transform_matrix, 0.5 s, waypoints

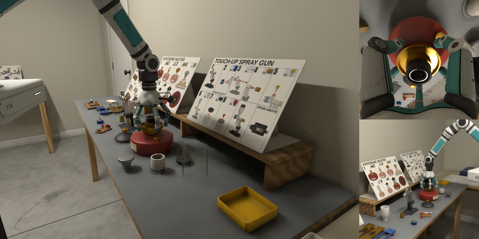R 534 232 109, 0 0 -100, -100 6 0, 104, tips 0 -60 146, 57 -19 146, 35 48 147, -35 48 146, -56 -19 147. Camera 454 -646 402, 22 93 -30, 97 -23 -1
matrix: -0.064 -0.998 0.000 0.534 -0.998 0.064 0.000 0.232 0.000 0.000 -1.000 0.109; gripper: 0.104; thumb: 0.000 -0.060 0.146; index: 0.057 -0.019 0.146; middle: 0.035 0.048 0.147; ring: -0.035 0.048 0.146; little: -0.056 -0.019 0.147

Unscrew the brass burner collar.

matrix: -0.881 -0.473 -0.002 0.535 -0.473 0.881 -0.001 0.232 0.002 0.000 -1.000 0.109; middle: 0.036 0.049 0.147
